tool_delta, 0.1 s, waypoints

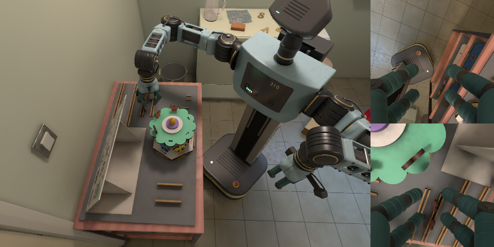R -163 725 583, -9 100 -4, -95 -10 -30, 22, tips 18 -19 131, 19 19 131, -19 19 131, -19 -19 131. L 302 629 202, 0 100 0, -94 0 -33, 33, tips 19 25 131, 19 -25 131, -19 -25 131, -19 25 131. Base. Camera 936, 0 84 54, 100 0 0

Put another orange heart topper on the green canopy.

R435491541497498510501t500500500i500500500m500500500r500501500 L500500500500500500499t500500500i500500500m500500500r500500500 B500500500
